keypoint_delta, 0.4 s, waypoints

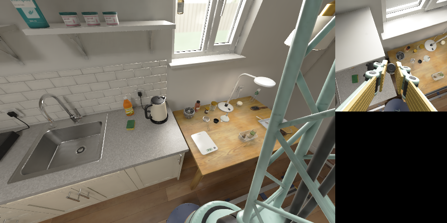R 61 -55 727, 6 94 34, 99 0 -17, 22. Base. Camera 1704, 0 69 73, 100 0 0

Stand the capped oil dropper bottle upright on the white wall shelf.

R393507556510500497469500509 B500500500
